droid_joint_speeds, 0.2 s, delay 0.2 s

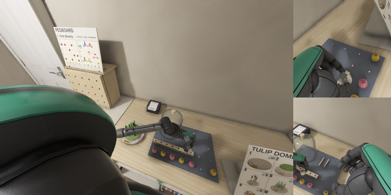R joints 54 65 -34 118 -87 74 -151, 420 -161 480, -18 38 -91, 91 42 -1, 30, tips 15 24 125, 21 69 126, 4 70 125, -12 70 122, -28 72 109. L joints 9 35 -35 110 39 -52 30, 406 53 161, -12 -40 -91, -95 30 0, 11, tips 15 -29 124, 15 -65 126, 7 -45 63, -10 -42 56, -22 -41 51. Torso joints 424. Base. Head 42 38. Camera 66 58 716, 58 53 -62, 67 -74 0

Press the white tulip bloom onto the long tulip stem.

[0.00, 0.00, 0.00, -0.01, 0.00, 0.00, -0.01, 0.69, 0.000, 0.000, 0.000, 0.000, 0.000, 0.000, 0.000, 0.000, 0.000, 0.000, 0.000, 0.000, 0.000, 0.000, 0.000, -0.28, 0.74, 0.41, 0.03, 1.14, 0.24, -0.81, 1.00, 0.000, 0.000, 0.000, 0.000, 0.000, 0.000, 0.000, 0.000, 0.000, 0.000, 0.000, 0.000, 0.000, 0.000, 0.000, 0.000, 0.000, 0.000, 0.00, 0.00, 0.00]
